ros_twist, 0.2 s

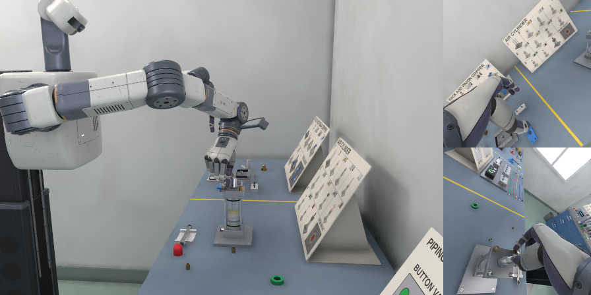R 536 -23 175, 0 0 -100, -32 -95 0, 1, tips 16 36 124, 16 58 125, 7 45 65, -10 41 58, -21 40 52. L 499 371 273, 0 0 -100, -98 17 0, 72, tips 15 -4 124, 23 -90 126, 6 -90 125, -10 -40 66, -21 -39 59. Base. Camera 629 -1146 517, -9 98 -20, 100 9 -1

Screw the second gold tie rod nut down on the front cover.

right_twist: {linear: {x: -0.001, y: -0.003, z: -0.002}, angular: {x: 0.00, y: 0.00, z: 0.65}}
right_gripper: {position: 0.006}
right_thumb: {thumb_x: -0.001, thumb_y: -0.018, thumb_z: 0.000}
right_index: {index_x: 0.000, index_y: 0.013, index_z: 0.001}
right_middle: {middle_x: 0.000, middle_y: 0.000, middle_z: 0.000}
right_ring: {ring_x: 0.000, ring_y: 0.000, ring_z: 0.000}
right_little: {little_x: 0.000, little_y: 0.000, little_z: 0.000}
left_twist: {linear: {x: 0.000, y: 0.000, z: 0.000}, angular: {x: 0.00, y: 0.00, z: 0.00}}
left_gripper: {position: 0.072}
left_thumb: {thumb_x: 0.000, thumb_y: 0.000, thumb_z: 0.000}
left_index: {index_x: 0.000, index_y: 0.000, index_z: 0.000}
left_middle: {middle_x: 0.000, middle_y: 0.000, middle_z: 0.000}
left_ring: {ring_x: 0.000, ring_y: 0.000, ring_z: 0.000}
left_little: {little_x: 0.000, little_y: 0.000, little_z: 0.000}
cmd_vel: {linear: {x: 0.000, y: 0.000}, angular: {z: 0.00}}
